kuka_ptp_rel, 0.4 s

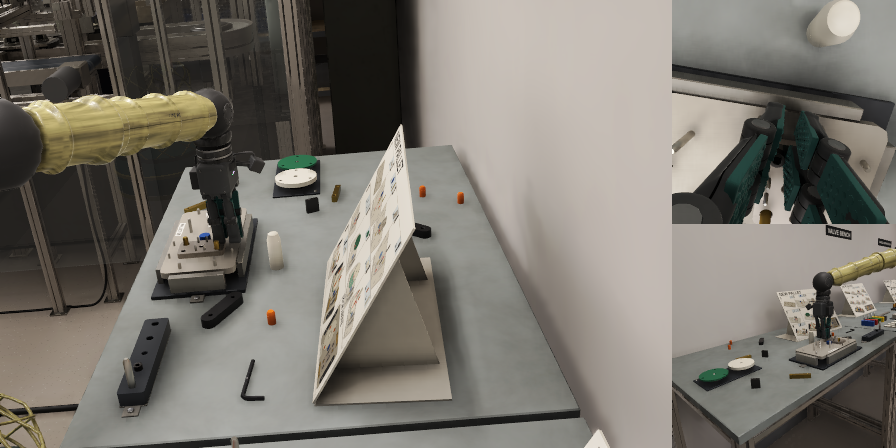R joints 123 66 50 114 -82 -77 78, 653 -399 73, 1 0 -100, -58 -81 0, 12. Torso joints 613. Base. Camera 227 -1653 672, 42 80 -42, 86 -50 -8

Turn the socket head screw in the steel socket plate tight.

PTP_REL {A1 -0.08, A2 -0.01, A3 -0.01, A4 -0.07, A5 -0.02, A6 0.14, A7 -0.14}
GRIP(26.9)
